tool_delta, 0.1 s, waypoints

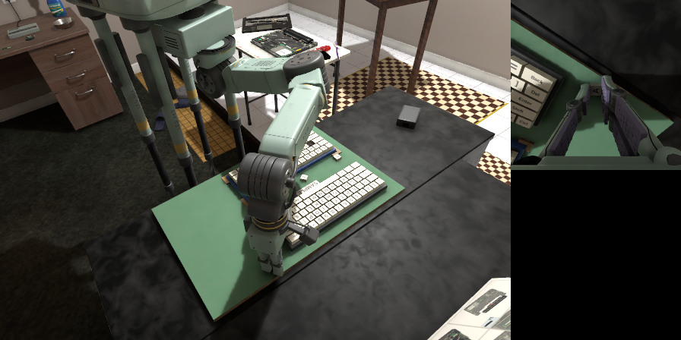R -20 600 348, 0 100 0, -40 0 -92, 16. Base. Camera 635, -7 69 72, 100 10 0

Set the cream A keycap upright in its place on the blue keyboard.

R499497465500500500494 B500500500
